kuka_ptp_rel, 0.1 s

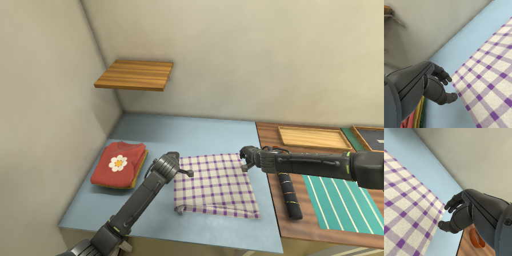R joints 78 40 -121 89 20 -32 89, 568 -180 70, 8 2 -100, 97 24 8, 28, tips 13 19 104, 17 60 105, 4 60 105, -11 60 102, -23 62 92. L joints 10 12 -30 100 -9 -69 39, 514 109 70, 8 0 -100, -99 -8 -8, 28, tips 12 -19 105, 18 -59 105, 3 -60 106, -11 -60 102, -23 -62 92. Torso joints 835. Base. Camera 134 6 706, 69 6 -72, 9 -100 0

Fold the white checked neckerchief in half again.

R: PTP_REL {A1 -0.07, A2 -2.59, A3 -1.06, A4 -4.24, A5 3.21, A6 1.85, A7 -1.22}
R: GRIP(28.7)
L: PTP_REL {A1 2.01, A2 -0.17, A3 -0.59, A4 -3.40, A5 0.53, A6 0.74, A7 1.19}
L: GRIP(28.0)
